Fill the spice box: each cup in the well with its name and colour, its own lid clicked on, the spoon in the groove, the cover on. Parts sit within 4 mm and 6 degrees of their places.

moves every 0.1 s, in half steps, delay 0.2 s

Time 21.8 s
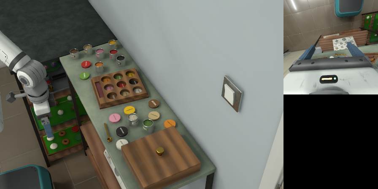C544 R409743470499600501467499594110e340633507

hold
B504500500
B513500500
B525500500
B535500500
B541500500
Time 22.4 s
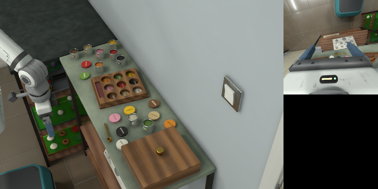C544 R413743471500600501467499594110e345633508

B542500500
B538500500
B529500500
B516500500
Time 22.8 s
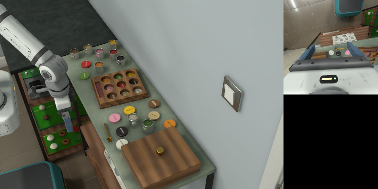C544 R429743477499600501467499594110e360633514

hold
hold
hold
hold
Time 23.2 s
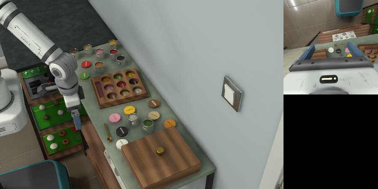C544 R432743478499600501467499594110e363633515

hold
hold
hold
R500500523500496500460
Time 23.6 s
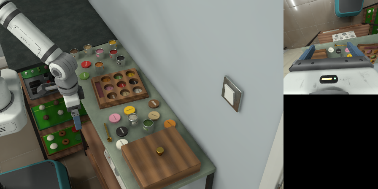C544 R432743478499600501467499594110e363633515

R500500548500492500460
R501500582500486500460
R503500602500484500460
R503500615500482500465
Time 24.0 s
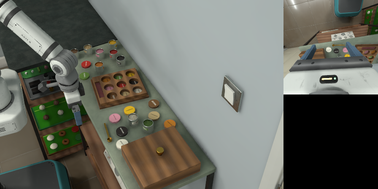C544 R433743487499600500462499593093e362632518

R503500619500480500500
R501500621500480500500
R501500621503480500500
R501500621503480500500
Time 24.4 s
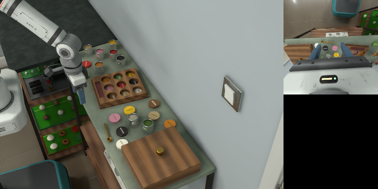C544 R433743510499600499450500587058e358631525

R503500619503480500500
R504502621500480500500
R504504621500480500500
R503508622500480500500
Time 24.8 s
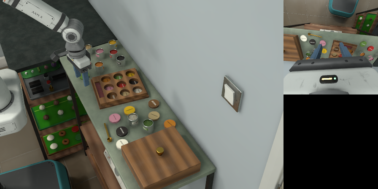C544 R434743534499600500439500579058e358631531

R503510622503480500500
R504514621503480500500
R505516619503480500500
R503520619502480501500
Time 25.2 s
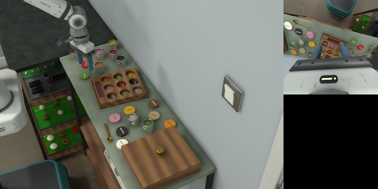C544 R434745558499600499429500570058e361632537

R503524619500480500500
R503532615501480498500
R504540611503482500500
R505548603503484500500
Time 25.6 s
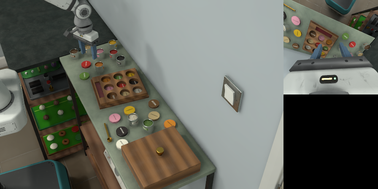C544 R435750582500600499420500559058e368635547

R504554595500484500500
R502560578500486500500
R502564562503490500500
R502570545503494500500
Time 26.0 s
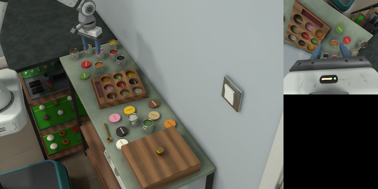C544 R435761601499600499414500550058e377642559

R502570532501496498500
R499562520500496500500
R501546508
R499528502
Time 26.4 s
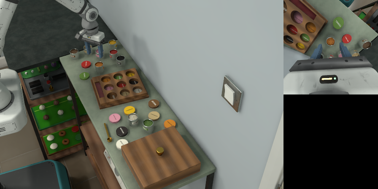C544 R436775608500600499412500547058e383649568

R500516500
hold
hold
hold
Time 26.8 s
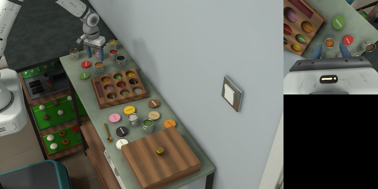C544 R436779608499600500412500547058e385651569

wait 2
R508516503
R512532507
R512548507
R508552506501500498500
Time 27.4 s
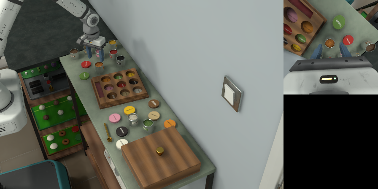C544 R436781608500600500412500547058e387653571

R503544502
R502530501
R500514500
hold
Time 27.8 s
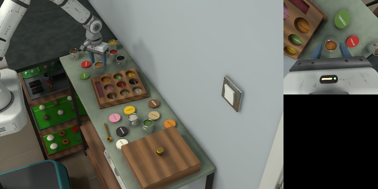C544 R438790609500600500412500547058e392658574

hold
R500498500500500500474
hold
hold
